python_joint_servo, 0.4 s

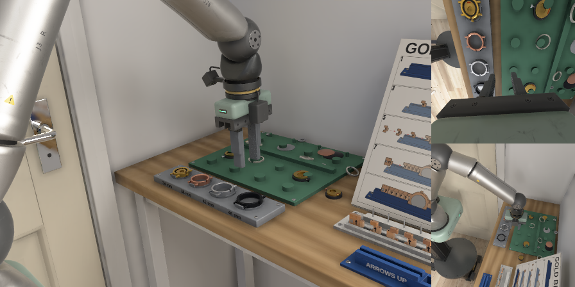R joints -4 26 0 102 0 52 90, 545 42 59, 0 0 -100, 100 8 0, 35. Torso joints 487. Camera -36 -548 404, 61 71 -35, 73 -67 -9
arm.servo_j([-0.078, 0.454, 0.006, 1.782, -0.003, 0.909, 1.575])
arm.gripper.move(0.035)
torso.move(0.487)

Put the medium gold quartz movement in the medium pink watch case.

arm.servo_j([0.043, 0.554, -0.043, 1.636, 0.020, 0.955, 1.479])
